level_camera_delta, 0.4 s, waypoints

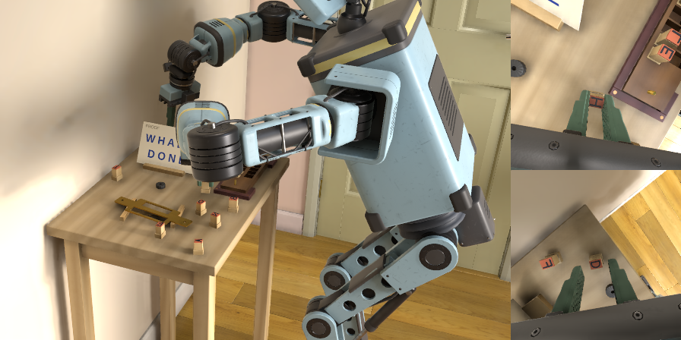R -189 795 1798, -12 98 13, 69 -1 72, 34. L -85 822 1499, 1 95 31, 100 1 -5, 18. Base. Camera 863, 2 46 89, 100 -5 0

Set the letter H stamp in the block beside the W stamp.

R500500500500501500500 L513447517500501500495 B500500500
